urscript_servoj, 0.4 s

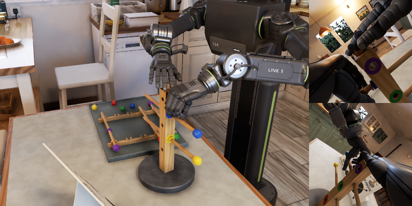R joints 73 -1 -62 72 54 -53 11, 591 191 257, 20 29 -93, 54 76 36, 23, tips 46 87 62, 23 120 82, 4 126 88, -15 123 80, -34 104 70. L joints 68 61 -63 96 64 -41 27, 638 271 233, 32 -21 -93, -91 20 -36, 20, tips 12 -3 105, 17 -34 96, 4 -36 96, -8 -29 84, -19 -33 80. Torso joints 699. Base. Camera 1090 821 611, -53 -73 -44, -81 59 0
servoj([1.2716, -0.0116, -1.0834, 1.2639, 0.9411, -0.9215, 0.1902]) # right
rq_move(182) # right
set_thumb([0.046, 0.087, 0.062]) # right
set_index([0.023, 0.120, 0.082]) # right
set_middle([0.004, 0.126, 0.088]) # right
set_ring([-0.015, 0.123, 0.080]) # right
set_little([-0.034, 0.104, 0.070]) # right
servoj([1.1786, 1.0617, -1.0999, 1.6703, 1.1172, -0.7195, 0.4691]) # left
rq_move(193) # left
set_thumb([0.012, -0.003, 0.105]) # left
set_index([0.017, -0.034, 0.096]) # left
set_middle([0.004, -0.036, 0.096]) # left
set_ring([-0.008, -0.029, 0.084]) # left
set_little([-0.019, -0.033, 0.080]) # left
set_torso([0.699])
set_base([0.000, 0.000, 0.0000])

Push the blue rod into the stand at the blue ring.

servoj([1.3852, 0.0646, -1.1140, 1.3665, 1.0470, -1.0171, 0.2584]) # right
rq_move(221) # right
set_index([0.011, 0.109, 0.091]) # right
set_middle([0.021, 0.117, 0.095]) # right
set_ring([-0.015, 0.123, 0.081]) # right
set_little([-0.034, 0.105, 0.070]) # right
servoj([1.2528, 1.1588, -1.0969, 1.6080, 1.3586, -0.7359, 0.2475]) # left
rq_move(196) # left
set_thumb([0.012, -0.004, 0.105]) # left
set_ring([-0.008, -0.028, 0.083]) # left
set_little([-0.016, -0.034, 0.080]) # left
set_torso([0.698])
set_base([0.000, 0.000, -0.0001])
